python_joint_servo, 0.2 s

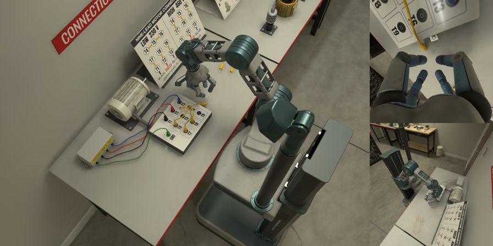R joints 80 -83 30 99 7 68 64, 419 -168 76, -30 -6 -95, 38 -92 -6, 35, tips 0 -27 157, 28 0 157, 0 27 157, -27 0 158. Torso joints 580. Base. Camera -76 613 1539, 29 -36 -89, -83 -55 -5
arm.servo_j([1.398, -1.444, 0.532, 1.730, 0.115, 1.180, 1.118])
arm.gripper.move(0.035)
arm.move_thumb(0.000, -0.027, 0.157)
arm.move_index(0.028, 0.000, 0.157)
arm.move_middle(0.000, 0.027, 0.157)
arm.move_ring(-0.027, 0.000, 0.158)
torso.move(0.580)
base.move(0.000, 0.000, 0.000)

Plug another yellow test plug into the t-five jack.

arm.servo_j([1.420, -1.453, 0.522, 1.750, 0.074, 1.154, 1.116])
arm.move_thumb(0.000, -0.028, 0.157)
arm.move_index(0.027, 0.000, 0.158)
arm.move_ring(-0.027, 0.000, 0.157)
